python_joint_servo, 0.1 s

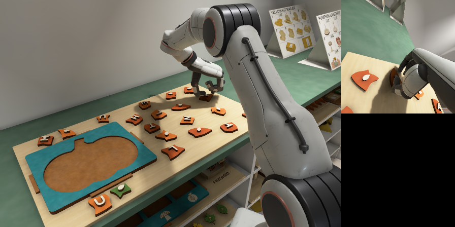R joints 43 48 65 -70 90 81, 458 -592 827, -7 -6 -100, -72 -69 9, 9, tips 24 45 155, 25 89 157, 9 62 105, -14 57 94, -30 55 84. Torso joints 397. Base. Camera 110 336 1313, 43 -75 -50, -87 -49 -3
arm.servo_j([0.758, 0.830, 1.132, -1.228, 1.571, 1.414])
arm.gripper.move(0.009)
arm.move_thumb(0.024, 0.045, 0.155)
arm.move_index(0.025, 0.089, 0.157)
arm.move_middle(0.009, 0.062, 0.105)
arm.move_ring(-0.014, 0.057, 0.094)
arm.move_little(-0.030, 0.055, 0.084)
torso.move(0.397)
base.move(0.000, 0.000, 0.000)

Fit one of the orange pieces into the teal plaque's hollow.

arm.servo_j([0.758, 0.836, 1.134, -1.226, 1.564, 1.421])
arm.move_ring(-0.015, 0.057, 0.093)
